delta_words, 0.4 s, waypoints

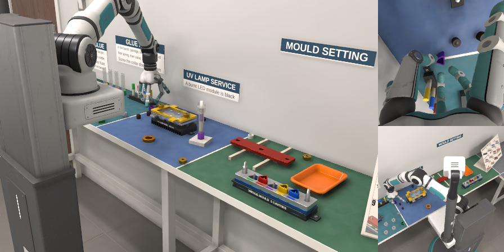R -175 574 1759, 0 100 0, -93 0 38, 35, tips 0 -25 146, 111 -36 131, 15 21 146, -15 20 146, -112 -36 129. Base. Camera 633, 0 37 93, 100 -1 0

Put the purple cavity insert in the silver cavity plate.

R right 1 down 30 away 1 ccw 2 open 1t500501500i501499498m500501500r500500500l501500501 B500500500
